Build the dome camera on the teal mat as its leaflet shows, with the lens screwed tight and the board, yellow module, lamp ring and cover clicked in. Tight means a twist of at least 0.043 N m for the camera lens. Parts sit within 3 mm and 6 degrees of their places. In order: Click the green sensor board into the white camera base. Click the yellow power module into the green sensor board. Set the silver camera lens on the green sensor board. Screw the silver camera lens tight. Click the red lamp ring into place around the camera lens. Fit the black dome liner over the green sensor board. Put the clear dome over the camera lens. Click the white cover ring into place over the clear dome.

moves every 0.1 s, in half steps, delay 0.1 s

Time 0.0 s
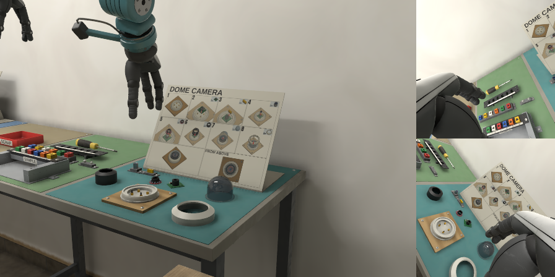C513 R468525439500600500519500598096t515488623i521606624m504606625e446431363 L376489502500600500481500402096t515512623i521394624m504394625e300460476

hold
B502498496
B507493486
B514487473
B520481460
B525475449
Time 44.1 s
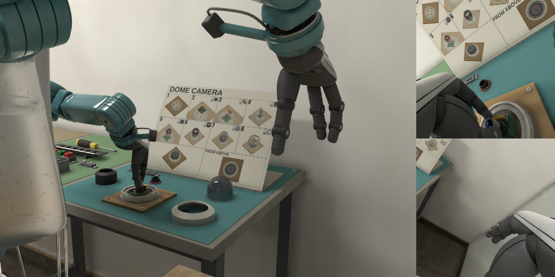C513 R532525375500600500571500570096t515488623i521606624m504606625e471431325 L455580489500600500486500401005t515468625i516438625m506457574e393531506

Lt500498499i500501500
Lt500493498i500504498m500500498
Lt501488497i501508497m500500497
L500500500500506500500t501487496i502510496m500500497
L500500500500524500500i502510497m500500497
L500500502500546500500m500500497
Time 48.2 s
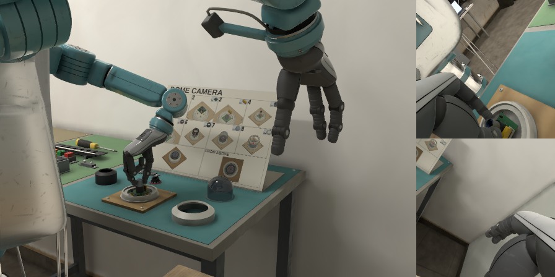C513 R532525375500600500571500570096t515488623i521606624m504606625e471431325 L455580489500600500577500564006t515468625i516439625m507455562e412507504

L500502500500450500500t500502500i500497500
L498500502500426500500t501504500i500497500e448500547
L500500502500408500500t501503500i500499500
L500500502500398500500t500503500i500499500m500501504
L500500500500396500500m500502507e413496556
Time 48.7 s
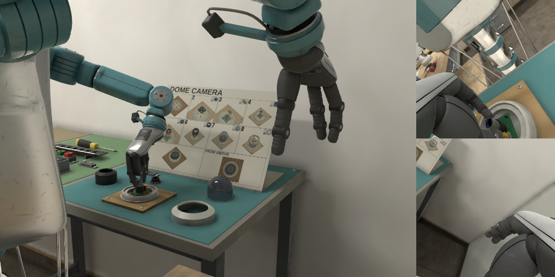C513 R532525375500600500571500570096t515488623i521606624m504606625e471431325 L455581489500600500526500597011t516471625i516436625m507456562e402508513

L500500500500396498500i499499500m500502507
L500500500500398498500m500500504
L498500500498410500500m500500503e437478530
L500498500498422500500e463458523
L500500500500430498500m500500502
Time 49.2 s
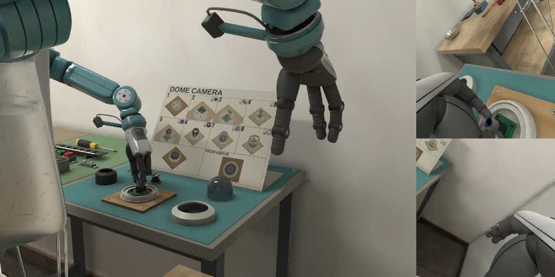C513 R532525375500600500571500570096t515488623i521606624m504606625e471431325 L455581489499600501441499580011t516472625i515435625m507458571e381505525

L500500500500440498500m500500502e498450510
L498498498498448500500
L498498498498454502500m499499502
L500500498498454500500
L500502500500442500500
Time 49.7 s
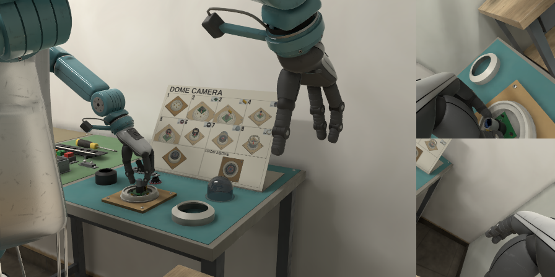C513 R532525375500600500571500570096t515488623i521606624m504606625e471431325 L455580488499600500409499542011t516472625i515435625m506457573e379496528

L500502502500422500500
L504500503500406498500e486576481
L504498503502398498500
L504498501502396498500
L502500500500396500500e551560457
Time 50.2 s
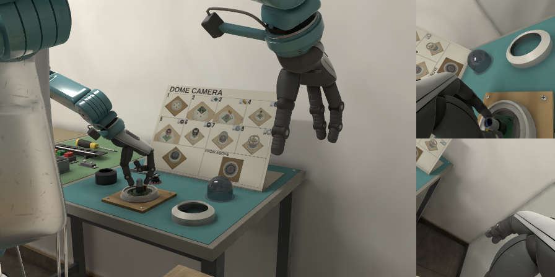C513 R532525375500600500571500570096t515488623i521606624m504606625e471431325 L455580489499600500406499466012t516472625i515435625m506457574e374513524

L500500500500396500500
L500500500502396500500
L500502498502404502500e565544440
L500502498502422502500
L500500500502448502500
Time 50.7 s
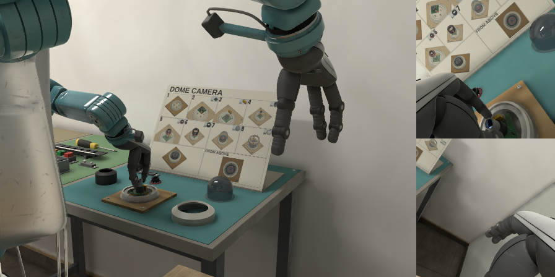C513 R532525375500600500571500570096t515488623i521606624m504606625e471431325 L455580489500600499470499405012t516472625i515435625m506457574e388528511

L498500500502476500500
hold
L500502500500500500500
hold
Lt499494500i500504500
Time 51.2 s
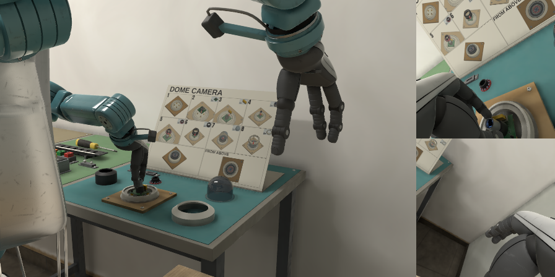C513 R532525375500600500571500570096t515488623i521606624m504606625e471431325 L455580489500600500486500401012t516472625i515435625m506457574e392531506

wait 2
Lt500496500i500504500
Lt500500499
Lt500497499i500501500
L500500500t501492498i501505498m500500498
Lt501487497i501509497m500500497
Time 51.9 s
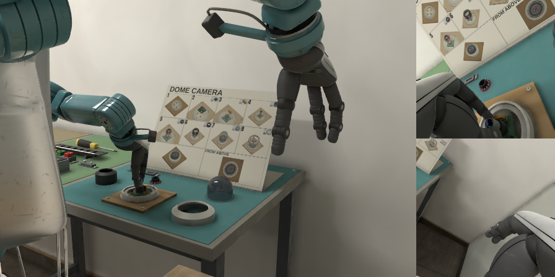C513 R532525375500600500571500570096t515488623i521606624m504606625e471431325 L455580489500600500486500401004t515468624i515439625m506457574e392531506

L500500500500510500500t501488496m500500497
L500498500500530500500t501488496i501510497m500500497
L502498500500554500500i502510497m500500497e472474537
L502500502500576500500m500500497
L500500502500590500500m500500497e446454556
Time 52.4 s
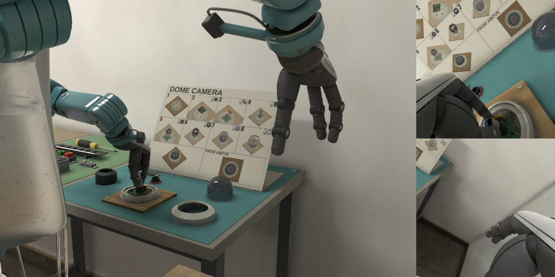C513 R532525375500600500571500570096t515488623i521606624m504606625e471431325 L455581489500600500459500409002t515466624i516440625m506456569e389528510

L500500500500596500500
L500500500498596500500m500500497
L500500500498596500500e451444541
L500500500498598500500m500500497
L500500498498598502500
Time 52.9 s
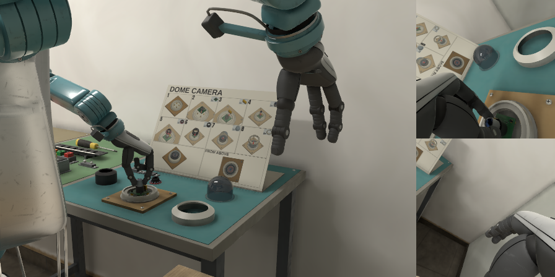C513 R532525375500600500571500570096t515488623i521606624m504606625e471431325 L455581489500600501404500473002t515466624i516440625m506456565e375516523

L500500498498588500500e506430520
L500500498498568500500t502489497i501511496m500499499
L500500498500552500500
L498500498500546500500
L498500500500546500500e533458497
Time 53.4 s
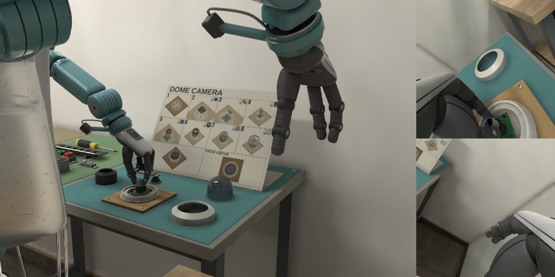C513 R532525375500600500571500570096t515488623i521606624m504606625e471431325 L455581489500600501408500539003t515466624i516440625m506455563e377499528

L500500502500544500500e515496497
L500500500500544500500e495536497
L500500500500546500500e491554494
L500500500500550500500
L498500500500566500500
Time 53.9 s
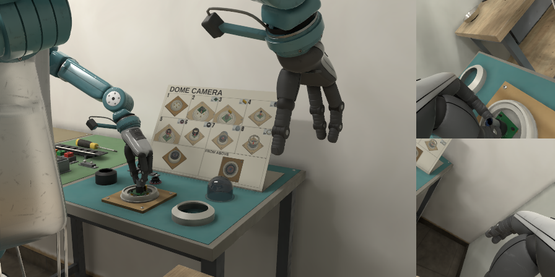C513 R532525375500600500571500570096t515488623i521606624m504606625e471431325 L455581489500600501431500573003t516465624i516440625m506455563e379500527

L498500500500586500500
L500500500500596500500
L500500500500596500500
L498500500500596500500e583502453
L498500500502596500500
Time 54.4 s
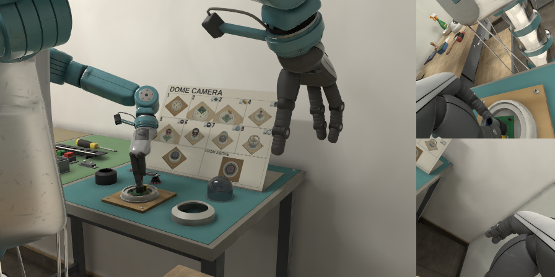C513 R532525375500600500571500570096t515488623i521606624m504606625e471431325 L455581489501600499504501600003t516465624i516440625m506455563e392508519

L498500500502596500500
L498500500502594500500
L498500500502580500500e554492454
L498500500502560500500
L498500502502532500500
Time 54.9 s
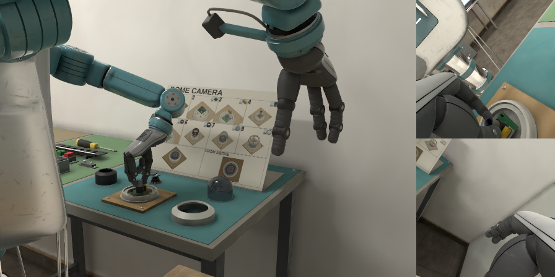C513 R532525375500600500571500570096t515488623i521606624m504606625e471431325 L455581489501600499575500567003t516466624i516440625m506455563e411507506

hold
hold
L500500502500496500500t500491498i501508498
L500500502500492500500t500497499i500503499
L498500502500490500500t500501500i500499500
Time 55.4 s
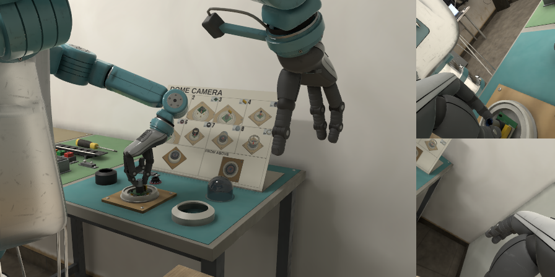C513 R532525375500600500571500570096t515488623i521606624m504606625e471431325 L455581489500600500580500560003t516466624i516440625m506455563e413507504

L498500500500486500500t501502500
L500500500500470500500t501502500i500498500
L500500500500450500500t501502500i500498500
L500500502500426500500t501503500i500496500e452500545
L500500502500408500500t500503500i500498500m500500502
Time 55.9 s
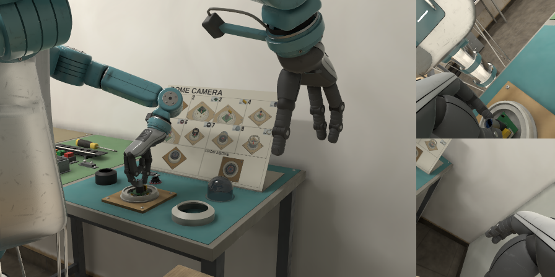C513 R532525375500600500571500570096t515488623i521606624m504606625e471431325 L455581489500600500563500577007t516469625i516438625m506455563e409508508

L500500500500398500500m500503504
L500500500500396500500i499499500m500501507e411496556
L500500500498396498500t499501500m500500504
L500500500498398498500m500500503e418482541
L498500500498410500500m500500502
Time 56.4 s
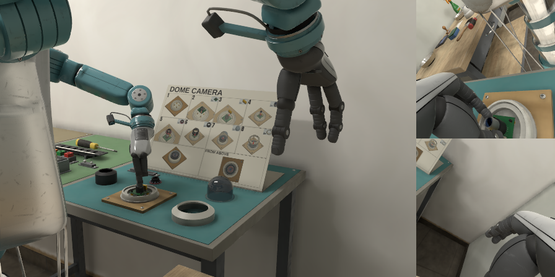C513 R532525375500600500571500570096t515488623i521606624m504606625e471431325 L455581489500600501469499595011t515472625i515434625m506457569e388507522

L500498500500424500500m500500502e465462522
L500500500500432500500m500500502
L500500500500442498500m500500502e500448510
L500500498498450498500m500500502
L499498496498456500500m500500502
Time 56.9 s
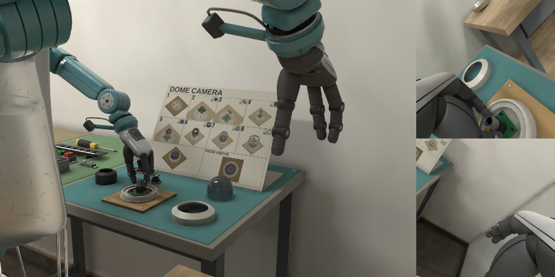C513 R532525375500600500571500570096t515488623i521606624m504606625e471431325 L455581489500600501418499557011t515472625i515434625m506458572e380497527

L499500496498456502500
L500502500500448502500m500499502
L502502502500428500500
L502500502500410498500e476576485
L503498505502400498500
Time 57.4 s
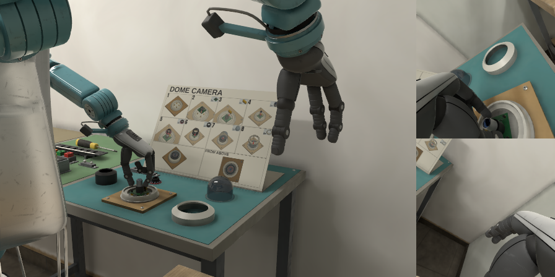C513 R532525375500600500571500570096t515488623i521606624m504606625e471431325 L455581488499600500400499508012t515472625i515434625m507457574e374505527

L504496501502398498500
L502500500500396498500e545562460
L500500500500396500500
L500500500502396500500
L500502498502400502500e568548438
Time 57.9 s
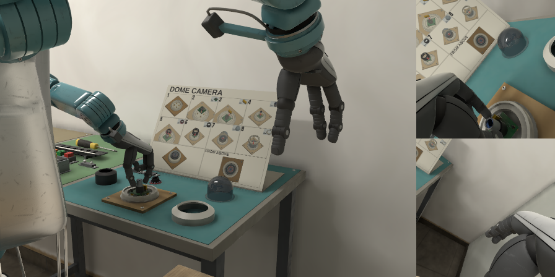C513 R532525375500600500571500570096t515488623i521606624m504606625e471431325 L455581489500600499428500430012t515472625i515434625m507457574e381522518

L500502498502416502500
L500500498502438502500
L498500498502468500500
hold
L500502500
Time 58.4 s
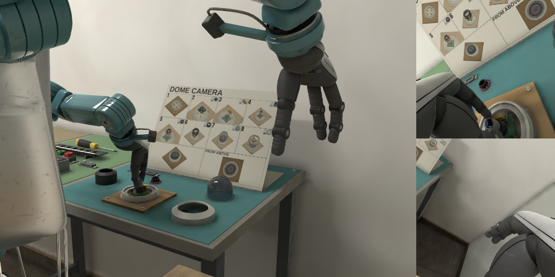C513 R532525375500600500571500570096t515488623i521606624m504606625e471431325 L455580489500600500487500401012t515472625i515434625m507457574e392531506

L500502500500500502500
hold
hold
Lt500496500i500503500
Lt500494500i501504500
Li501505500
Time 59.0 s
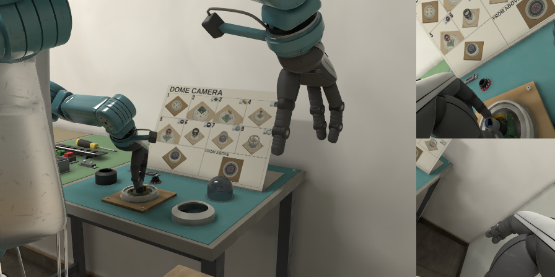C513 R532525375500600500571500570096t515488623i521606624m504606625e471431325 L455581489499600500487500401011t515472625i515435625m507457574e393531506

Lt500495500i500504500
Lt500500499i500504500
Lt500496499i500503499
Lt501490497i502509497m500500497
Lt501484495i502514495
L500500500500506500500t501484495m500500497
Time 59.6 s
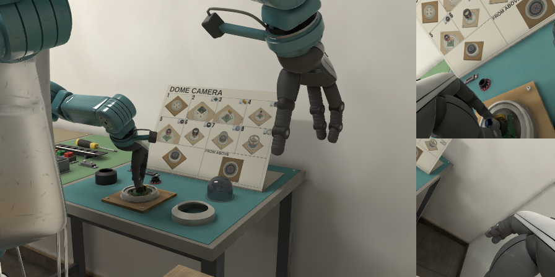C513 R532525375500600500571500570096t515488623i521606624m504606625e471431325 L455581489499600500487500401004t515467624i516440625m507457574e393531506

L502498500500528500500t501484495i502514495m500500497
L502498500500550500500m500500497e472474537
L502500502500568498500m500500497
L502500502498580500500t502484495m500500497
L500500500498586500500e447456551
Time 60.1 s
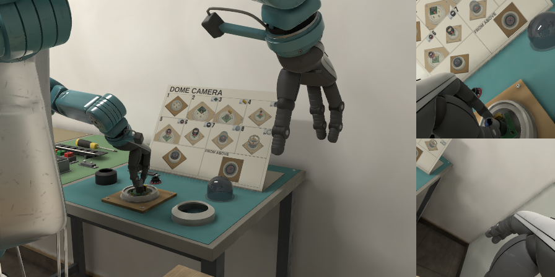C513 R532525375500600500571500570096t515488623i521606624m504606625e471431325 L455581489500600500455500411002t514466624i516440625m507456569e387527512

L500500500500586500500m500500497
L500500500500586500500
L500500500498584500500m500500497e458450534
L500500500498584500500
L500500498498586500500
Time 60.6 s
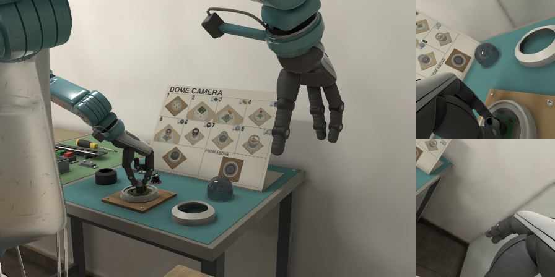C513 R532525375500600500571500570096t515488623i521606624m504606625e471431325 L455581489499600501405500469002t515465624i516440625m507456565e374515523

L500500498498586500500m500499499e513428519
L499500496498582500500
L500500498500566500500
L500500500500550500500e546440495
L500500500500542500500e525476495
